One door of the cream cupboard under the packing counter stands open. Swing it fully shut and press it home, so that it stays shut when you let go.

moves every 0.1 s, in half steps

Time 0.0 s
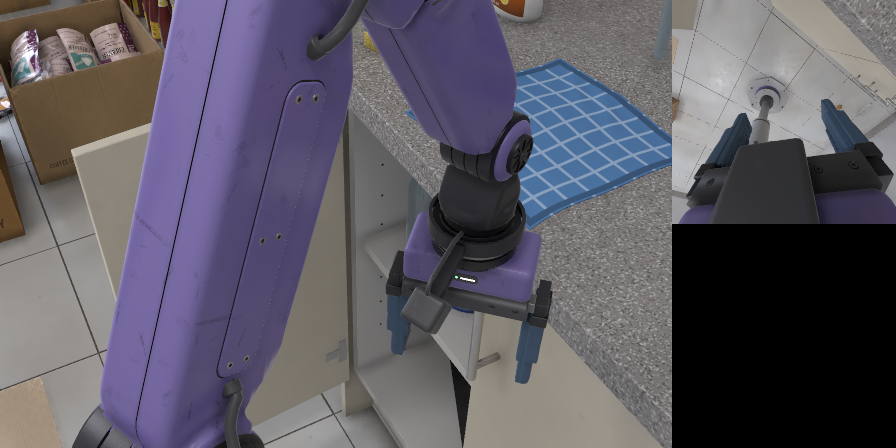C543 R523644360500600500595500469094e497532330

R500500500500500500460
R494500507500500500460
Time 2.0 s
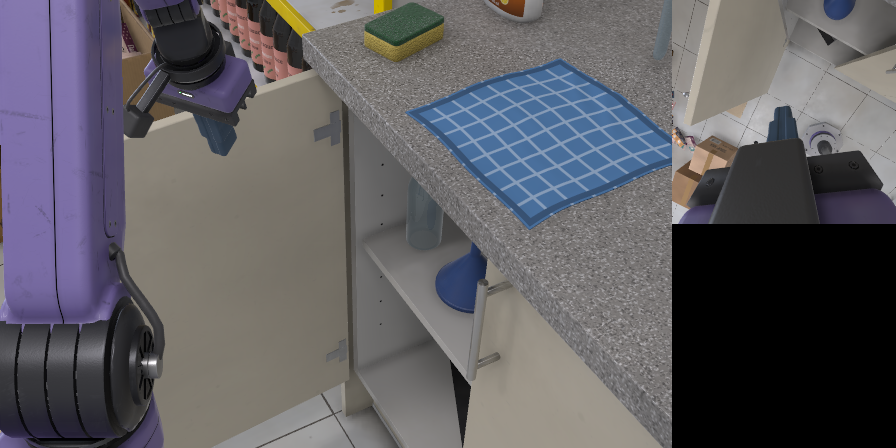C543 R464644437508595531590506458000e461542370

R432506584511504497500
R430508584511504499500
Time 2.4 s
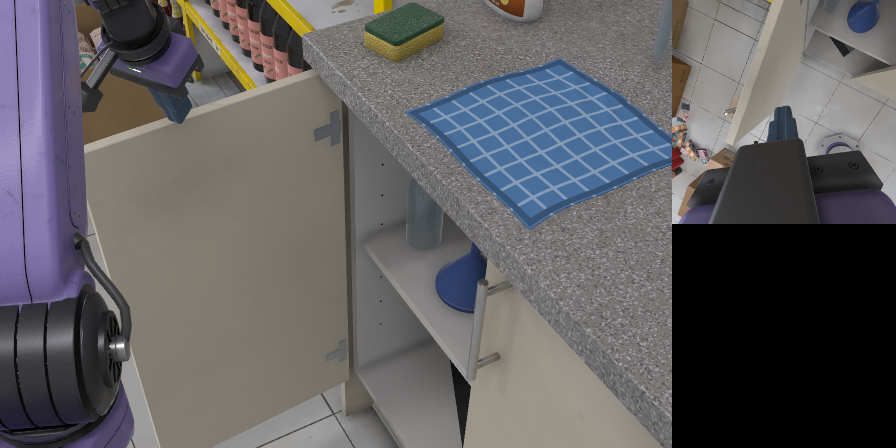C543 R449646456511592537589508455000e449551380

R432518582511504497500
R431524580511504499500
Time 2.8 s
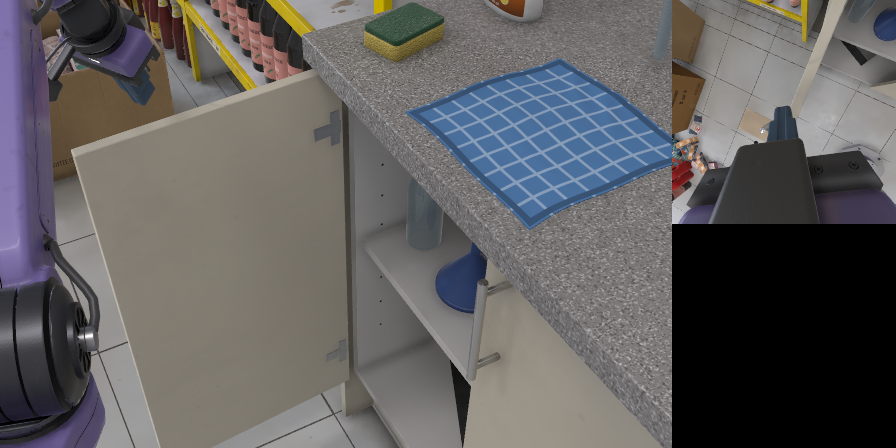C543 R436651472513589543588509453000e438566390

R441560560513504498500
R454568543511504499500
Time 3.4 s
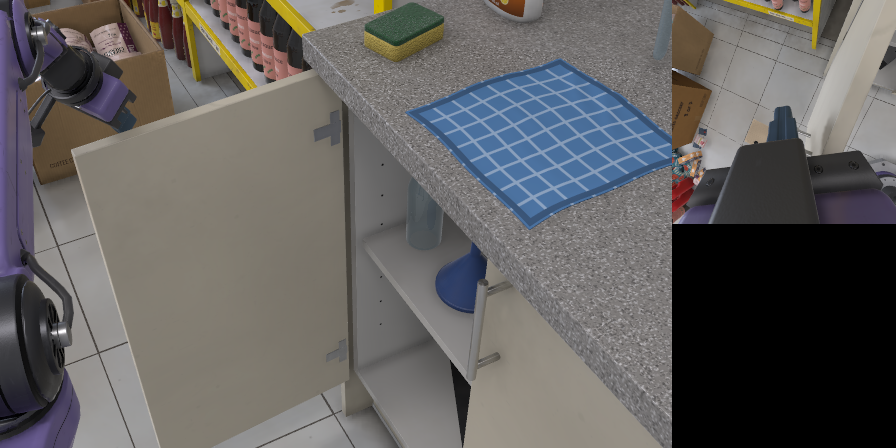C543 R425669481517585551586512451000e429587396

R501508498
hold
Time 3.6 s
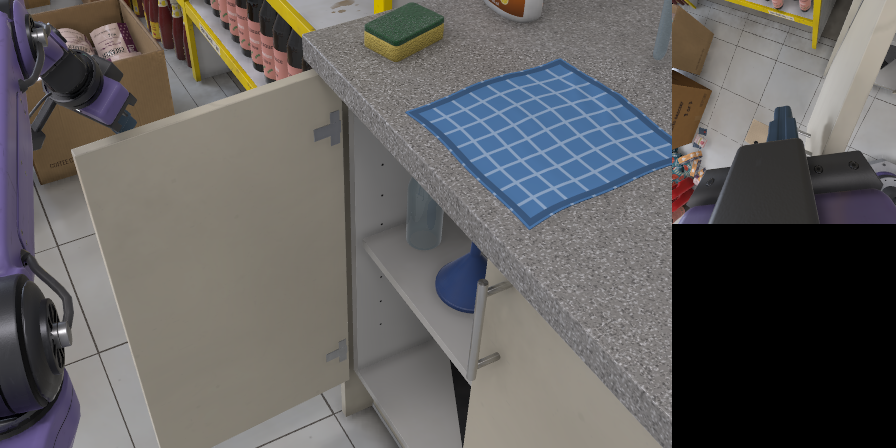C543 R425670481517585551586512451000e429588396

hold
hold
R502498494
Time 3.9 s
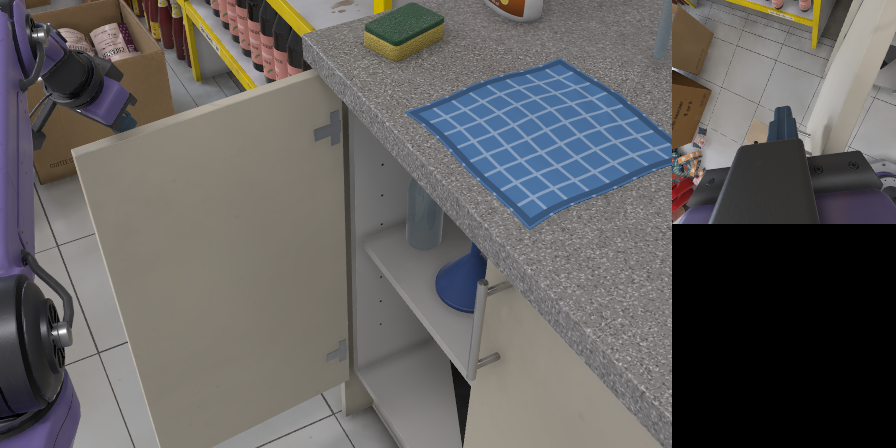C543 R425670481517585551586512451000e429588396

R505500489
R508500479
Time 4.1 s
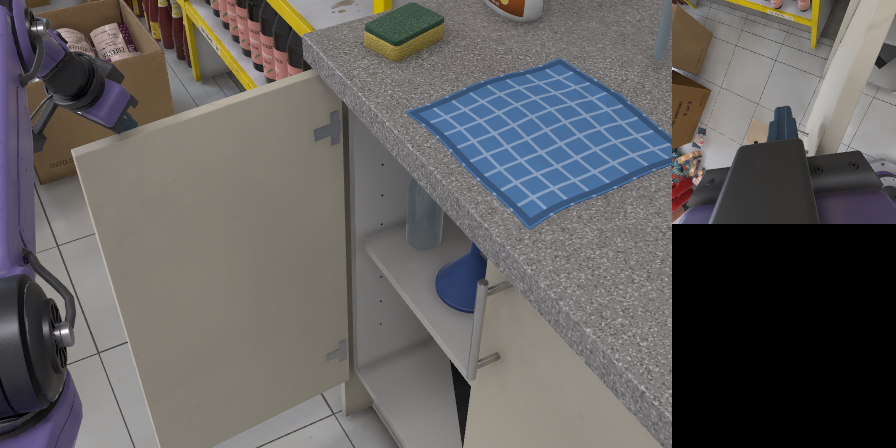C543 R426670479517585551586512451000e429586395

R513500470498500499500
R520500460491502495500
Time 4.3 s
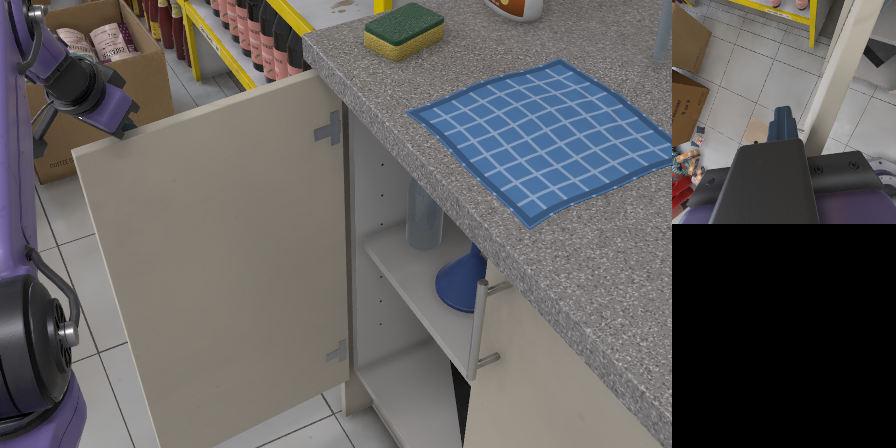C543 R426670477517585550586512451000e430582395

R532502449484506489500
R538502440481506486500
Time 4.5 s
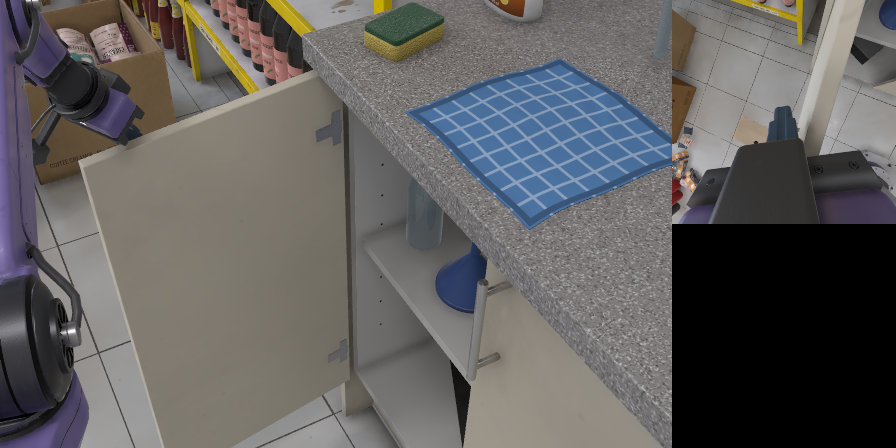C543 R431670470523587543585503448000e430579394

R547502432478506483500
R559502427476508481500
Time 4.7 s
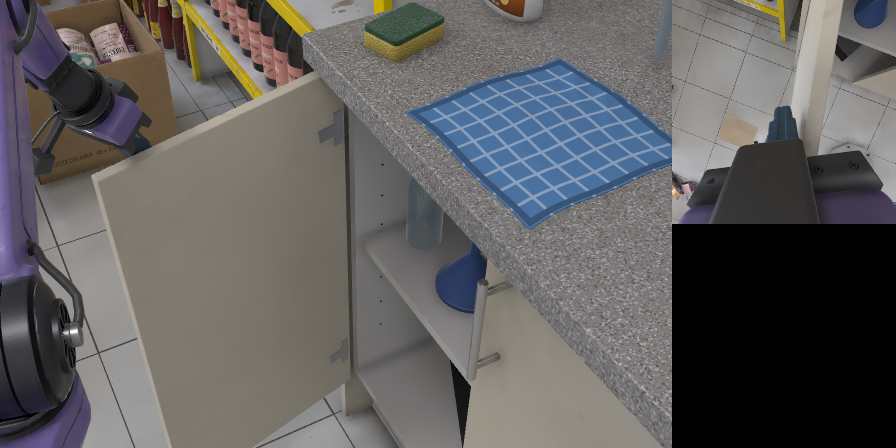C543 R436671462530589535584493446000e431576393

R565502427475508480500e521482492
R572504431475508478500
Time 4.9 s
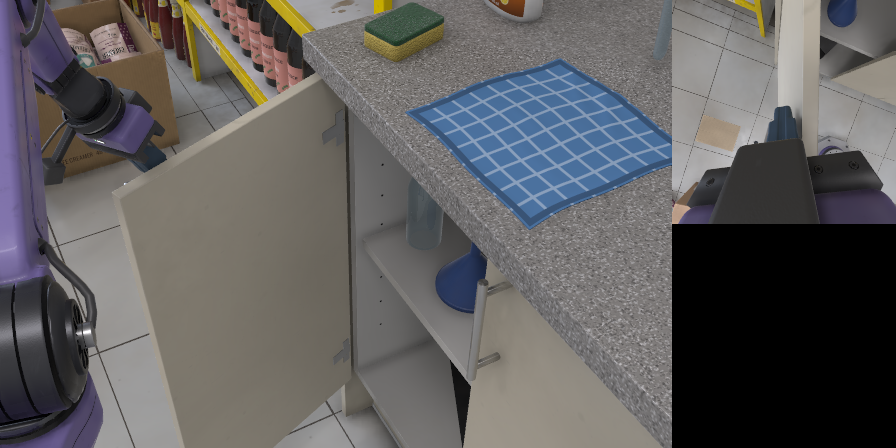C543 R444671454537589525581482445000e433573392

R577504435478506475500
R581502442481506474500
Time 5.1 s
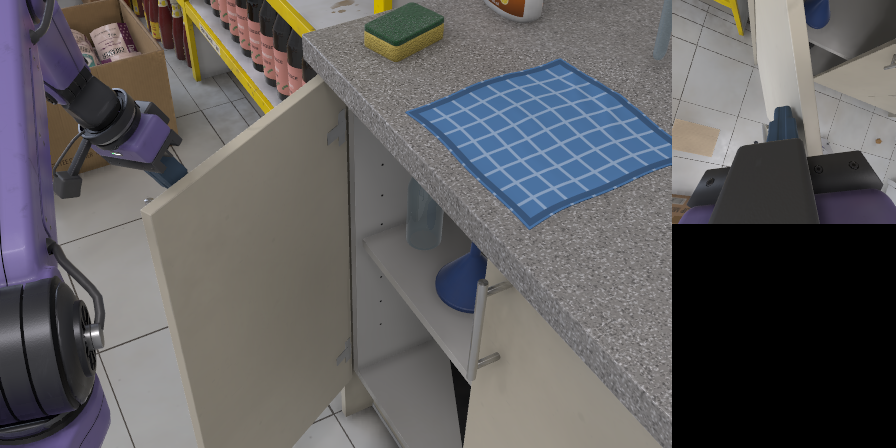C543 R452671446546587517578469445000e435572392

R588502449481506472500
R590504455483502472500
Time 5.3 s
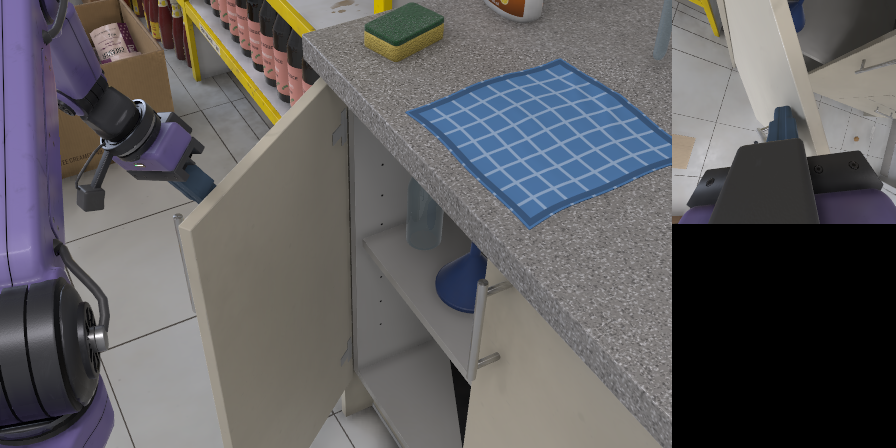C543 R462671441556582511573457447000e438572392

R592504462488500471500
R594502469491500472500
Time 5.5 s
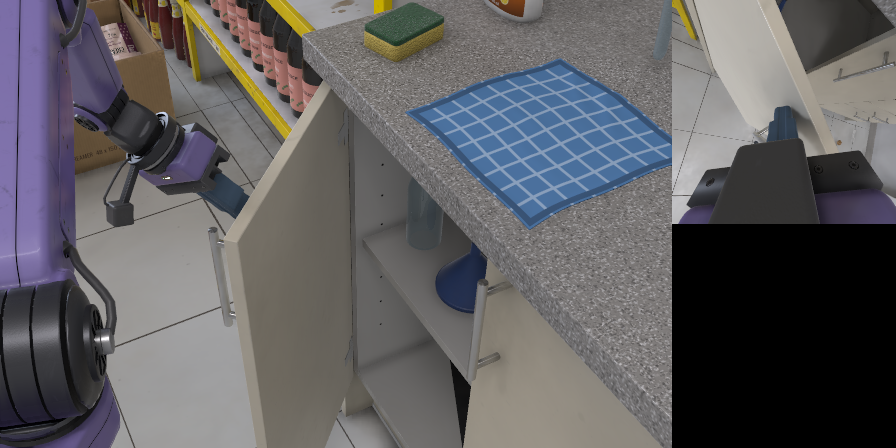C543 R473672437564576507568448449000e441574393

R595502475493498473500
R592502483496496472500
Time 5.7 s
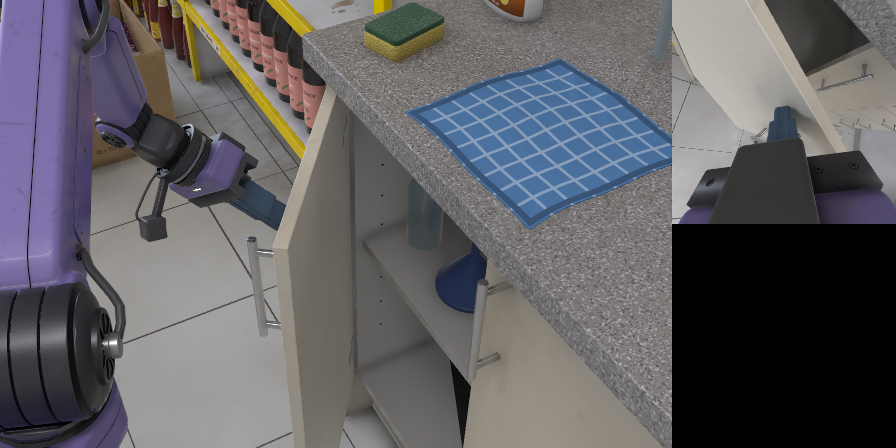C543 R483672434572569506563440451000e445575394

R588502490500494473500
R583504495501494475500
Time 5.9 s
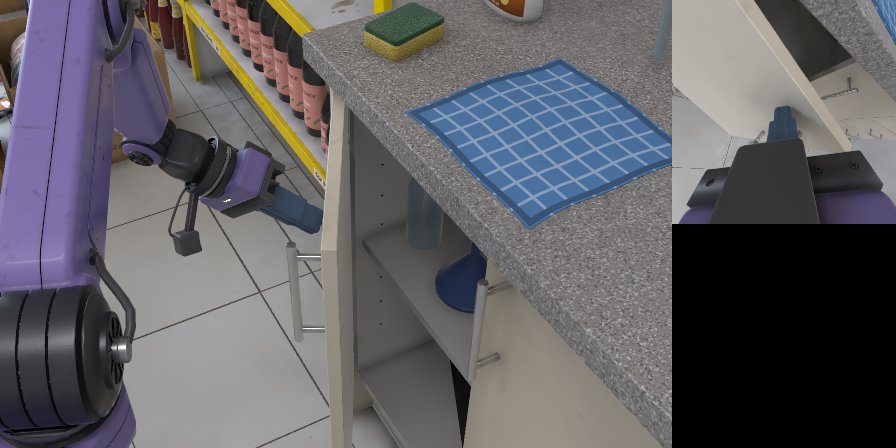C543 R493672433578562508557433453000e449578394

R579502500503494476500
R573500507504492478500
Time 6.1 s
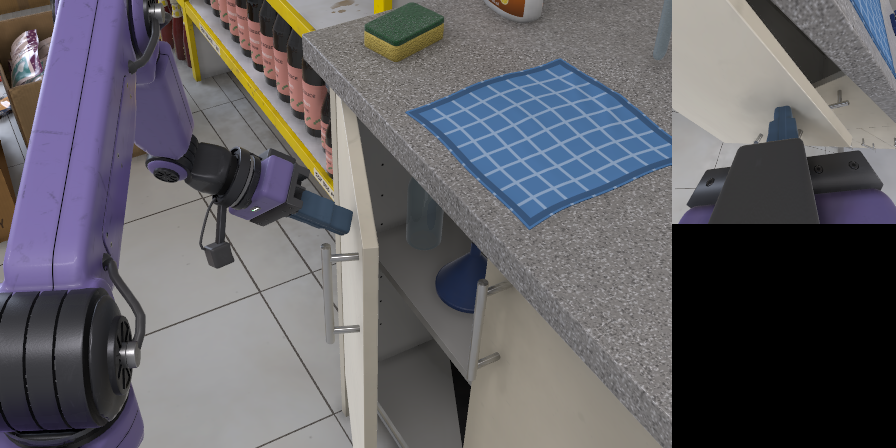C543 R502673433583554510552429453000e454581395

R568502509504492480500
R563502512504492480500
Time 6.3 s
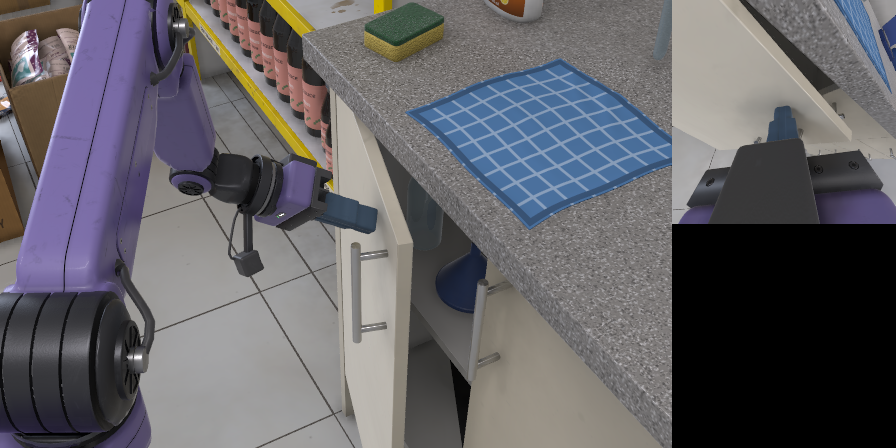C543 R509673434587548514548426454000e458585395

R559502513506490481500
R552502513507490483500
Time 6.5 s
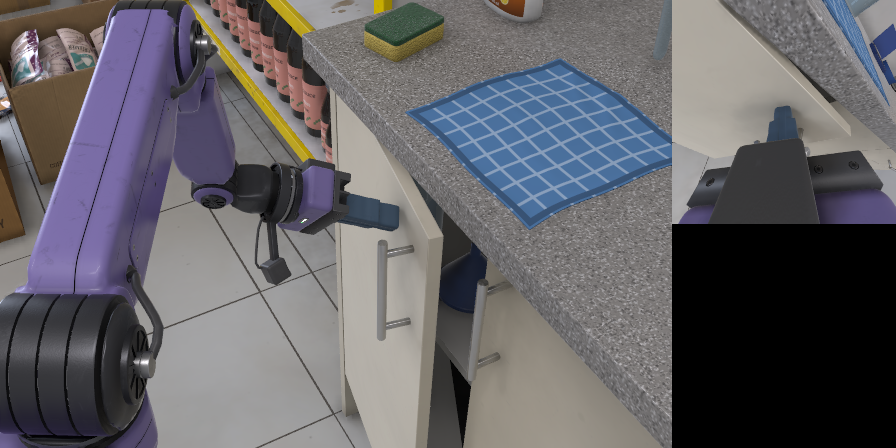C543 R515673436589541518545423454000e462588395

R548502514506492485500
R542500514506492487500
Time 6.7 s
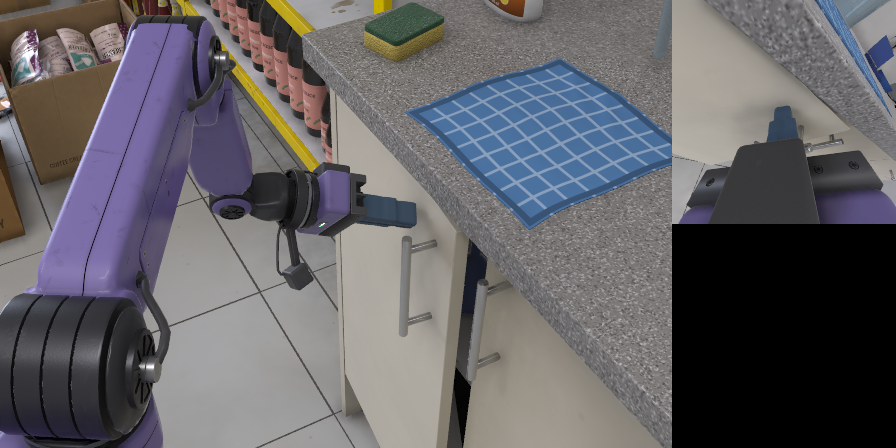C543 R521673437591536521542422454000e465592395

R537500515505492489500
R533500516505492489500
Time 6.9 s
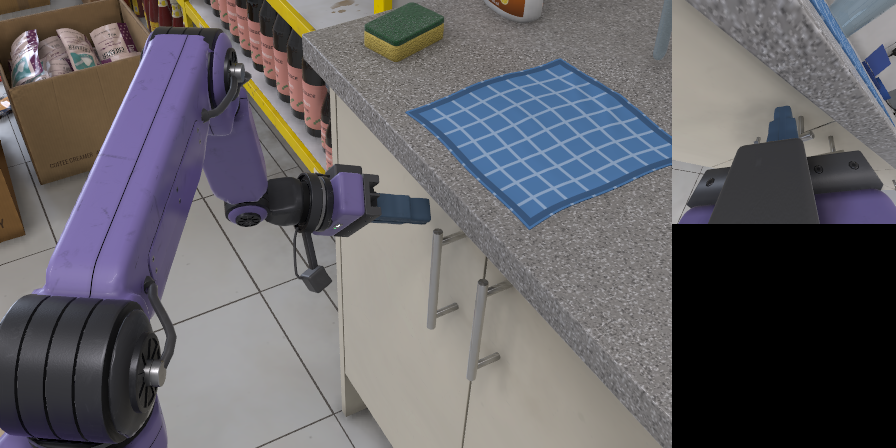C543 R524673439592531525540421453000e468594395

R530502513505494491500
R524502511504496495500
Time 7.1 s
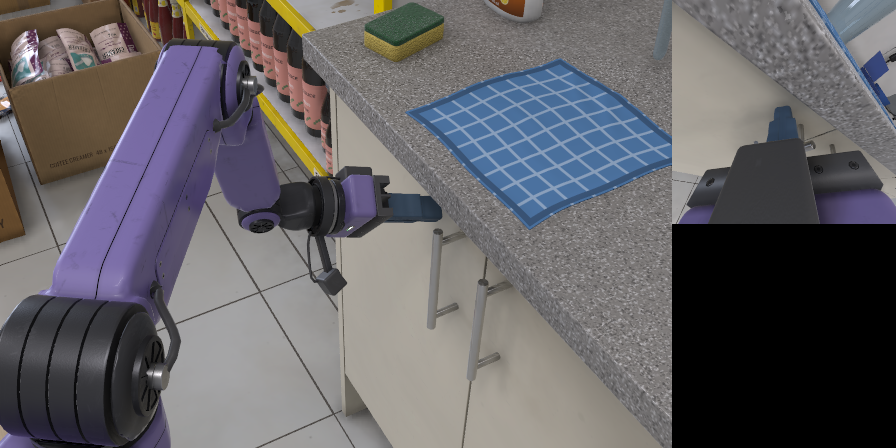C543 R528673440592528527538421453000e471597394

R518500509501498496500
R512500508
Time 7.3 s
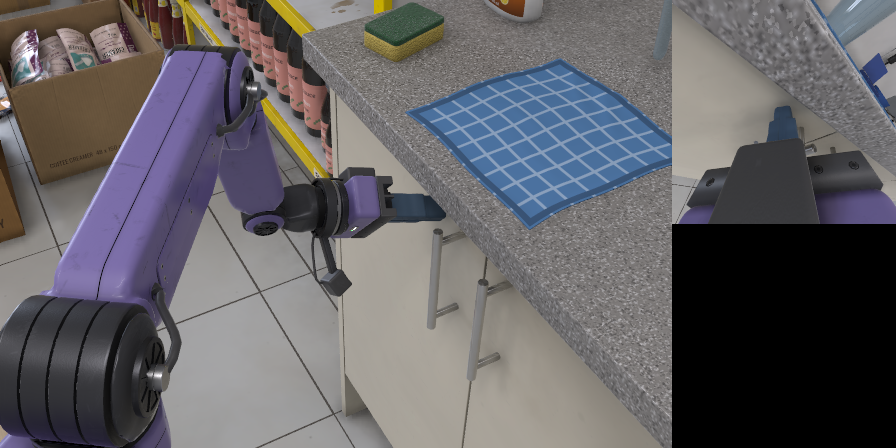C543 R528673440592527528537420453000e471598394

R516500509
hold
hold
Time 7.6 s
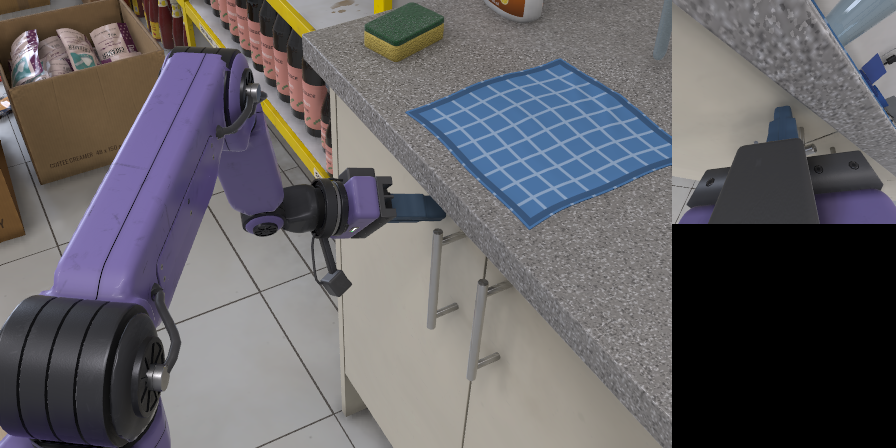C543 R528673440593526527537420453000e471598394

R505498504
R488496497
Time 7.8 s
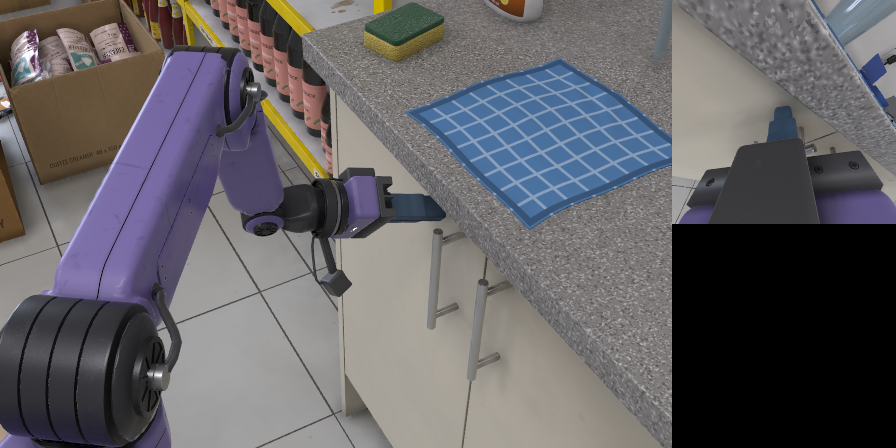C543 R528673440592526527537420452000e471598394

R457492483
R424492469499498502540
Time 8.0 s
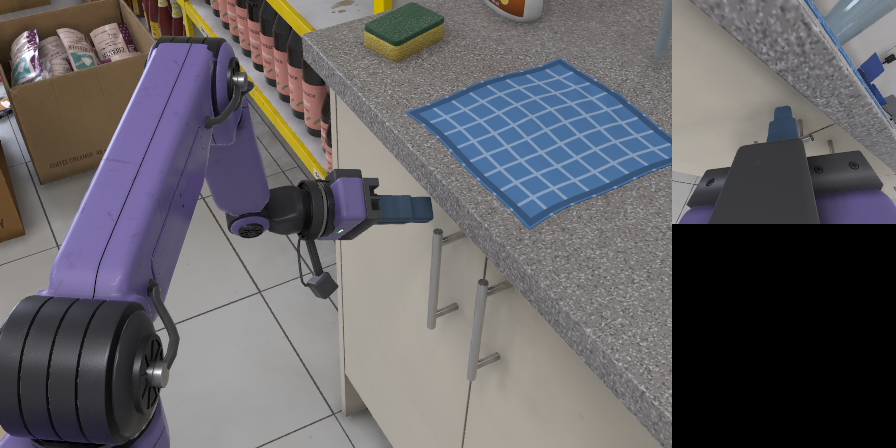C543 R522672438592527528538420453000e469596394

R409490461500498500540
R408490457500500500540
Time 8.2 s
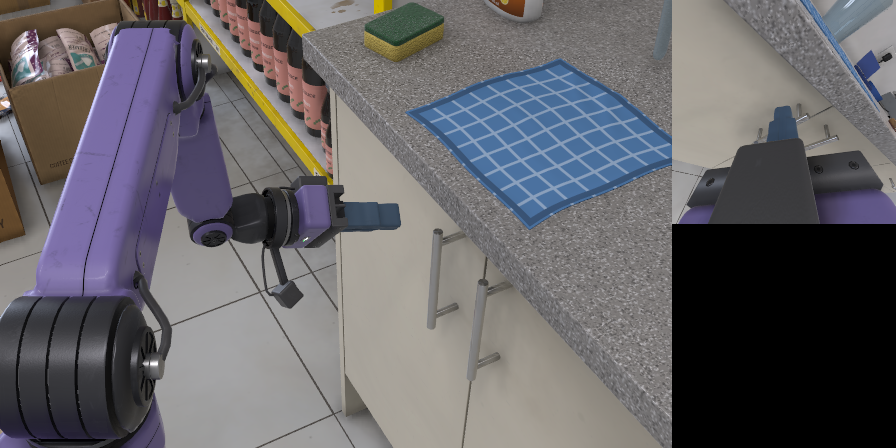C543 R512671434592527529538420453000e461593395

R414492460500502500540
R425492466500502500540
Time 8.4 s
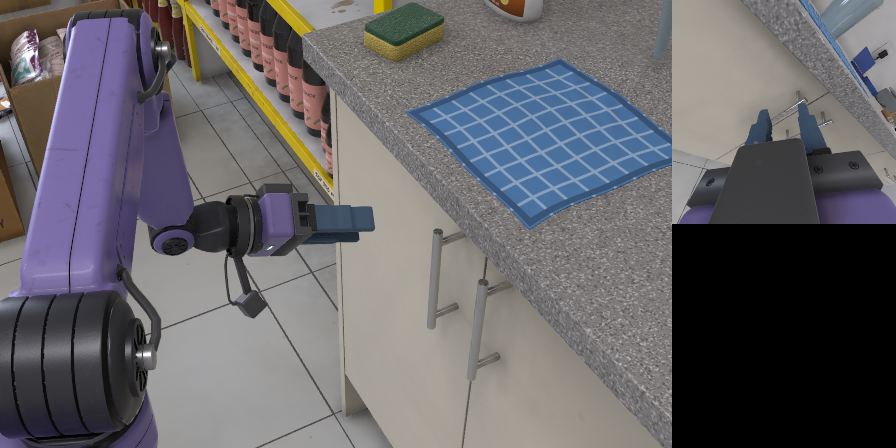C543 R502670430592527528538420453046e453590395

R447494476500502500540
R469496485500500500540
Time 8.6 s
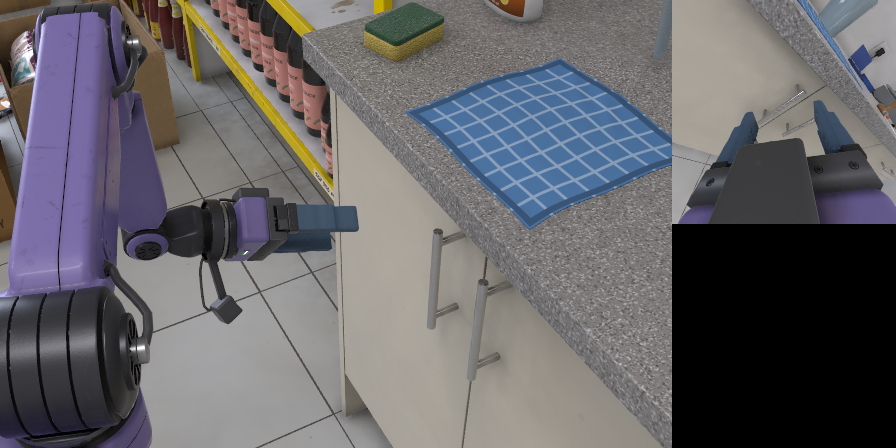C543 R497670427592527528538421453086e448589395

R488498492500500500518
R496500499
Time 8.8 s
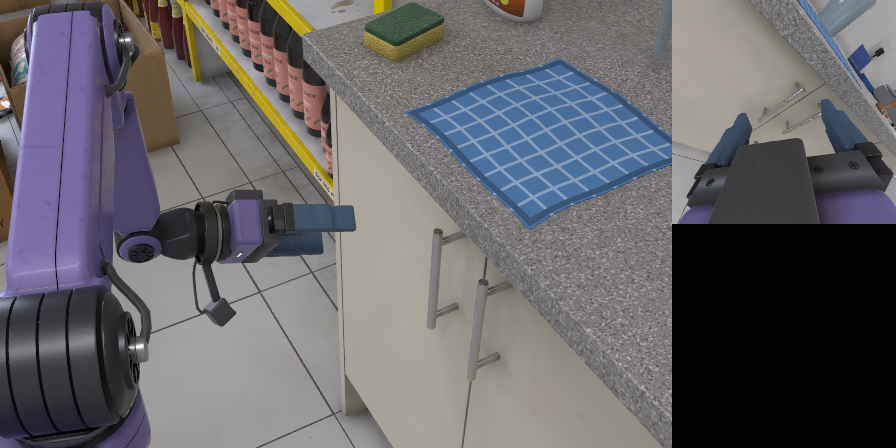C543 R496669427592527528538420453094e446588395

hold
hold
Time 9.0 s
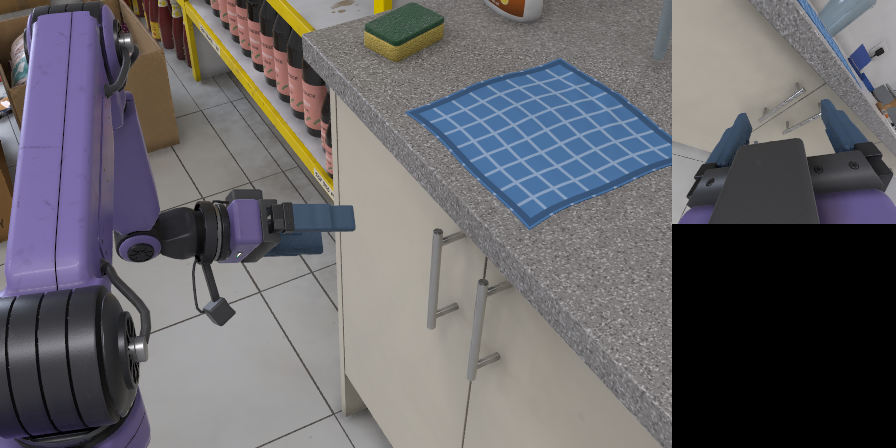C543 R496669427592527528538421453094e446588395

hold
hold
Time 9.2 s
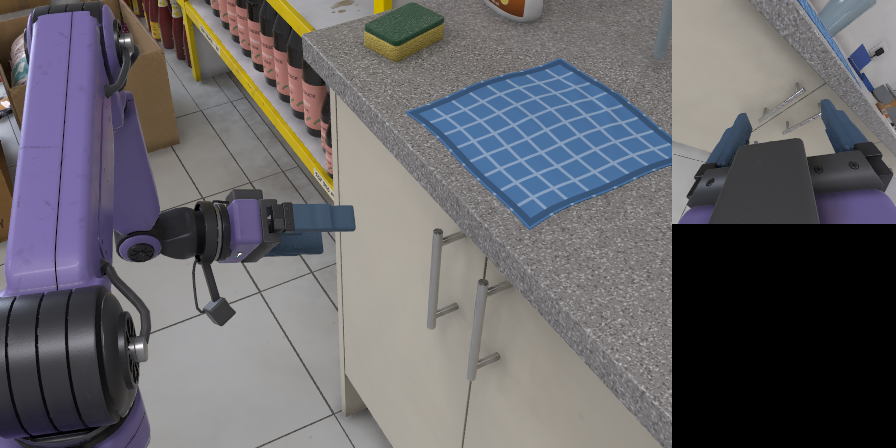C543 R496670427592527528538421453094e446588395

hold
hold
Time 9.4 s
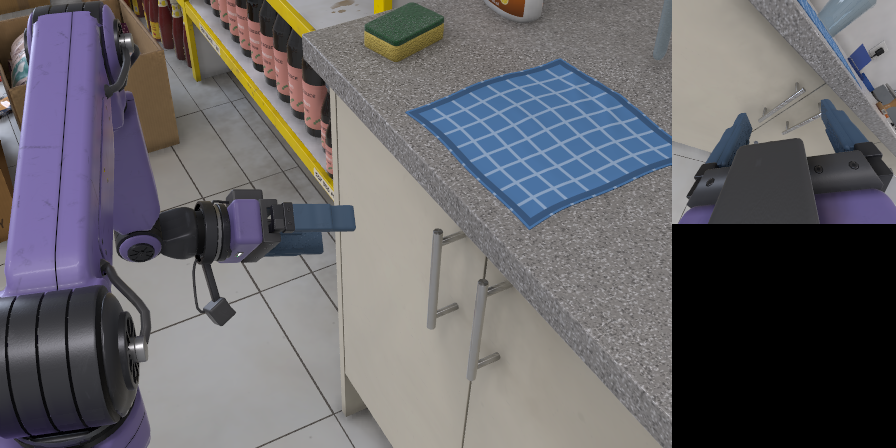C543 R496670427592527528538421453094e446588395

hold
hold
